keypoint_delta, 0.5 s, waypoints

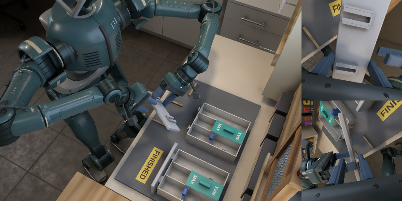R -1 888 625, 56 77 30, -69 64 -35, 30. L 29 938 673, -67 65 -36, -58 -76 -29, 74. Base. Camera 1108, 0 81 59, 100 0 0

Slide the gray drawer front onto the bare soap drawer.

R521524507498500502498500502 L501500501505508502494494496 B500500500
